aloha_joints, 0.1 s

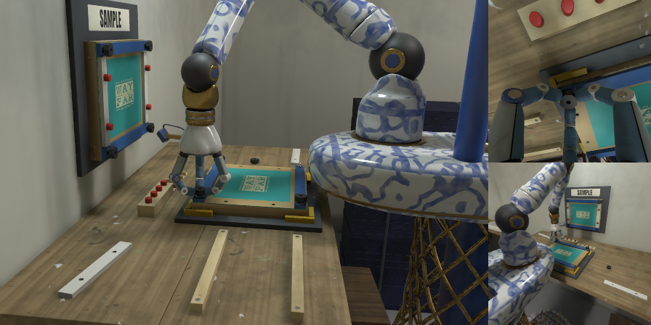R joints 19 49 45 115 -55 41 -160, 453 123 52, 0 -1 -100, -74 -68 1, 23, tips 0 -21 133, 17 8 133, -16 10 133. Torso joints 574. Base. Camera 262 1056 384, 10 -96 -27, -99 -11 3
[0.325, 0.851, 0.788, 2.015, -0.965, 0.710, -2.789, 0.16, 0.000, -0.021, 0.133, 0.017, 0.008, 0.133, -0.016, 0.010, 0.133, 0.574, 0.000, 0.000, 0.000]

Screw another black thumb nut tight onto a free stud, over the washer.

[0.267, 0.810, 0.708, 2.017, -0.880, 0.659, -2.440, 0.05, 0.000, -0.014, 0.129, 0.008, 0.004, 0.127, -0.007, 0.005, 0.127, 0.574, 0.000, 0.000, 0.000]
